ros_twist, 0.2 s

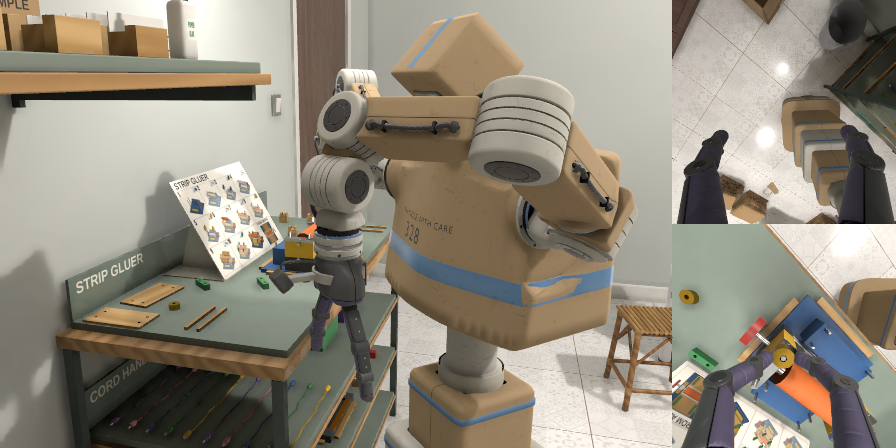R -34 -740 944, 0 1 -100, 2 100 1, 22, tips 0 -20 146, 0 19 147. L 391 219 995, 0 0 -100, 0 -100 0, 126, tips 0 75 146, 0 -74 147. Base. Camera 689 853 1354, -41 -88 -24, -91 42 -1

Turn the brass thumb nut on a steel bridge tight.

right_twist: {linear: {x: 0.003, y: -0.001, z: -0.004}, angular: {x: -0.02, y: 0.02, z: -2.18}}
right_gripper: {position: 0.006}
right_thumb: {thumb_x: 0.000, thumb_y: 0.014, thumb_z: -0.005}
right_index: {index_x: 0.000, index_y: -0.022, index_z: -0.010}
left_twist: {linear: {x: 0.000, y: 0.000, z: 0.000}, angular: {x: 0.00, y: 0.00, z: 0.00}}
left_gripper: {position: 0.126}
left_thumb: {thumb_x: 0.000, thumb_y: 0.000, thumb_z: 0.000}
left_index: {index_x: 0.000, index_y: 0.000, index_z: 0.000}
cmd_vel: {linear: {x: 0.000, y: 0.000}, angular: {z: 0.00}}
